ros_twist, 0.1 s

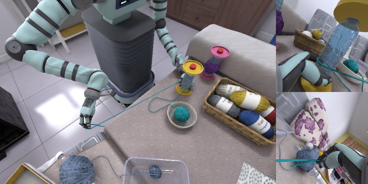R 428 -502 162, 27 -48 -83, 48 -68 55, 0, tips 12 42 103, 19 39 104, 3 37 105. L 535 55 35, 36 -90 -26, -93 -37 0, 45, tips 14 -14 104, 18 -73 107, 4 -72 105. Camera 734 -471 677, -46 37 -81, 67 74 -4

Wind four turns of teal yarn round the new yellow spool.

right_twist: {linear: {x: -0.016, y: -0.287, z: 0.006}, angular: {x: -0.11, y: -0.06, z: -0.36}}
right_gripper: {position: 0.000}
right_thumb: {thumb_x: 0.000, thumb_y: 0.000, thumb_z: 0.000}
right_index: {index_x: 0.000, index_y: 0.000, index_z: 0.000}
right_middle: {middle_x: 0.000, middle_y: 0.000, middle_z: 0.000}
left_twist: {linear: {x: 0.000, y: 0.000, z: 0.000}, angular: {x: 0.00, y: 0.00, z: 0.00}}
left_gripper: {position: 0.031}
left_thumb: {thumb_x: 0.000, thumb_y: 0.000, thumb_z: 0.000}
left_index: {index_x: 0.000, index_y: 0.000, index_z: 0.000}
left_middle: {middle_x: 0.000, middle_y: 0.000, middle_z: 0.000}
